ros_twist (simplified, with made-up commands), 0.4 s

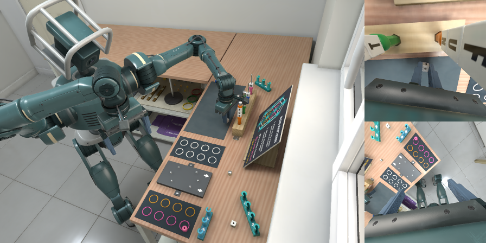R 416 -17 1100, 0 0 -100, 0 -100 0, 110. L 314 457 792, 1 0 -100, 24 -97 0, 16. Base. Camera 955 -133 1638, -63 35 -69, 59 80 -13

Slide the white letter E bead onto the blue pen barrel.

right_twist: {linear: {x: 0.000, y: 0.000, z: 0.000}, angular: {x: 0.00, y: 0.00, z: 0.00}}
right_gripper: {position: 0.110}
left_twist: {linear: {x: -0.024, y: 0.038, z: 0.208}, angular: {x: -0.05, y: -0.07, z: 0.14}}
left_gripper: {position: 0.000}
cmd_vel: {linear: {x: 0.000, y: 0.000}, angular: {z: 0.000}}
